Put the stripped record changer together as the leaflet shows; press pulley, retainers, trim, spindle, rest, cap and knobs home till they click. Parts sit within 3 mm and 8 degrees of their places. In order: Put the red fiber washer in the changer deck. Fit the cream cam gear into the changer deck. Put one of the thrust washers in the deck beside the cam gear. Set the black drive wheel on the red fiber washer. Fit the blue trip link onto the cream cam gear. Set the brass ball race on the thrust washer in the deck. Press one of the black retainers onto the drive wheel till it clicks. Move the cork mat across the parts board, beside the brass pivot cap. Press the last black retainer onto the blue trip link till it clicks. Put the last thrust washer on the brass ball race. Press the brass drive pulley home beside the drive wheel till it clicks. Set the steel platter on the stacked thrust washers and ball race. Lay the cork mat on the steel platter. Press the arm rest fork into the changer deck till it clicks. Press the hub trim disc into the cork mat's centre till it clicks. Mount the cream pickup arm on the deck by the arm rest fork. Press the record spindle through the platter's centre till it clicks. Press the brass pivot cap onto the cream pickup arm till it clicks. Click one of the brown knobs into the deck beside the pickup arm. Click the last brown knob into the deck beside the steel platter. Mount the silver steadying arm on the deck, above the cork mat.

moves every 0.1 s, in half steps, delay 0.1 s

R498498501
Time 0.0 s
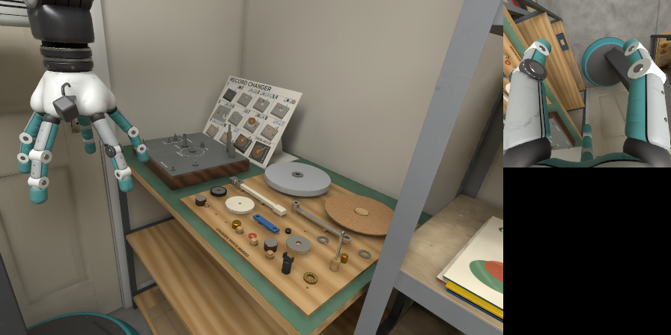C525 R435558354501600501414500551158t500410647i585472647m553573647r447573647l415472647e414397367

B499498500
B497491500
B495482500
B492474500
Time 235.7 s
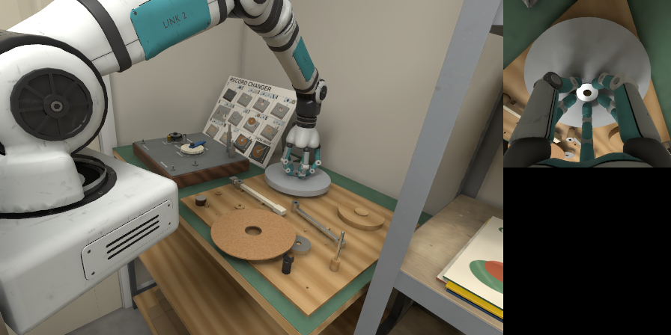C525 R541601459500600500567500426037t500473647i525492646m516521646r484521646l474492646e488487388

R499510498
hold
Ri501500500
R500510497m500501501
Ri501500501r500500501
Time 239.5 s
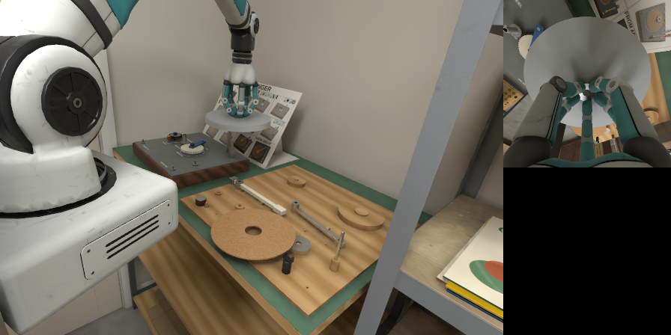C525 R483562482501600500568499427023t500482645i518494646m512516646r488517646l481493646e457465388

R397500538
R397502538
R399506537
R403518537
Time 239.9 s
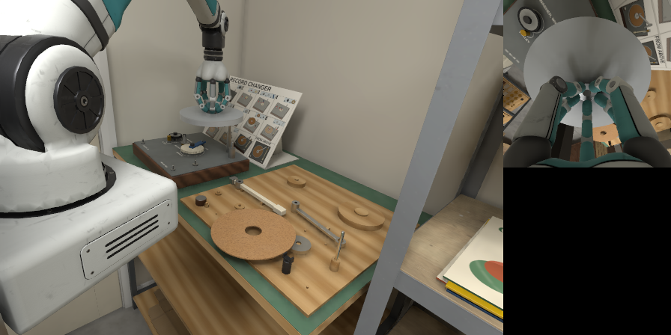C525 R463563490501600500568499427023t500482645i518494646m512516646r488517646l481493646e448470394

R409528535
R428546526
R451558517
R477552506
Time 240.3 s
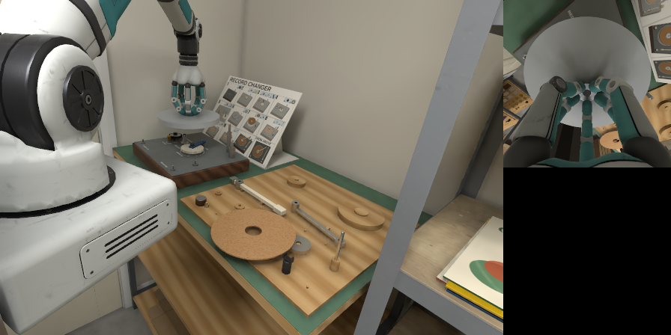C525 R445572497501600500568499427023t500482645i518494646m512516646r488517646l481493646e441478400

R494534499
R501516494
R501504494
R500496497
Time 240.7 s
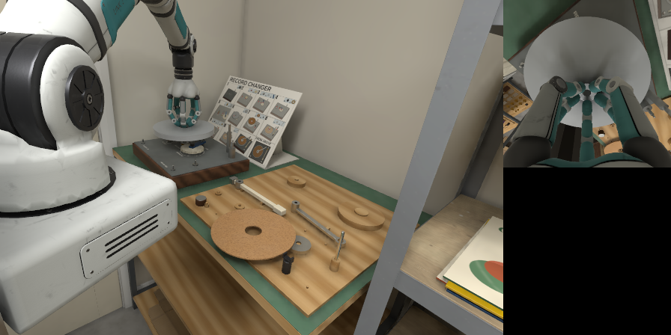C525 R443580497500600500568500427023t500482645i518494646m512516646r488517646l481493646e441480401

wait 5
R502492496
hold
hold
hold
R500496497
R500500497
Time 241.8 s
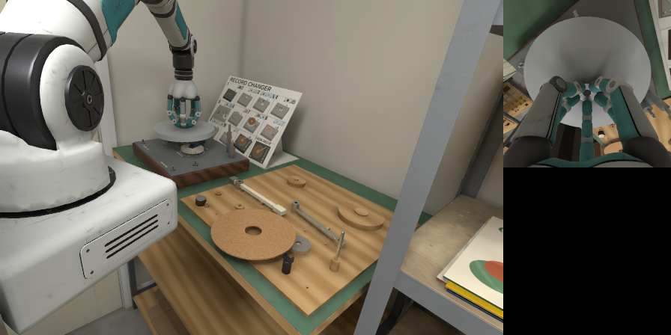C525 R444580497500600500568500427023t500482645i518494646m512516646r488517646l481493646e441480401

R500502497
R500502497
R500504497
R502504496
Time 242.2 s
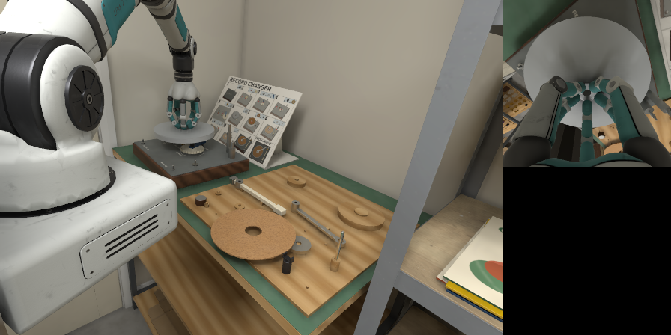C525 R444582498500600500568500427023t500482645i518494646m512516646r488517646l481493646e441481402

R501504494
R499504496
R500504497
R500504497
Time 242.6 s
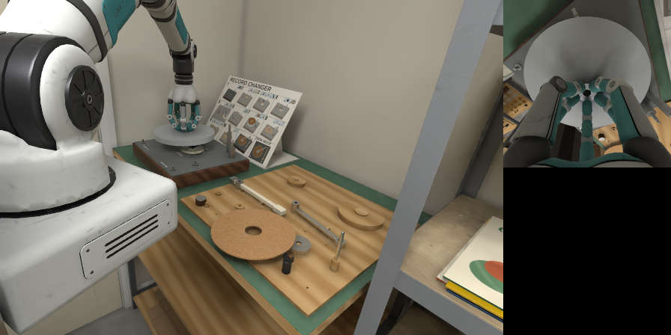C525 R443584497500600500568500427023t500482645i518494646m512516646r488517646l481493646e441482403

R500502497
R500502497
R500502497
R500504497
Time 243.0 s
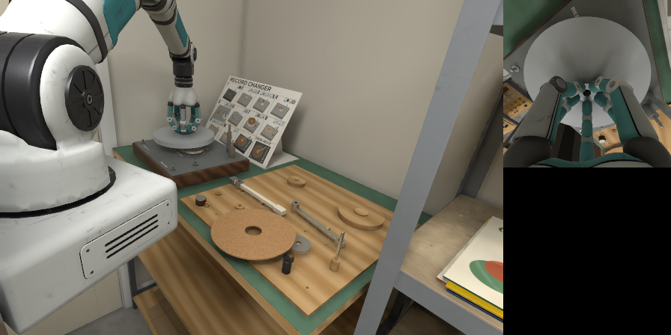C525 R444586497500600500568500427023t500482645i518494646m512516646r488517646l481493646e441483403

R502504496
R502504496
R500504497
R499504496
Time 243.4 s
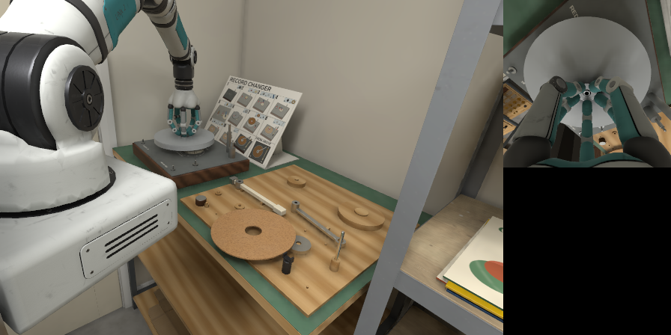C525 R444588497500600500568500427023t500482645i518494646m512516646r488517646l481493646e441484404

R499504496
hold
R500494497
hold
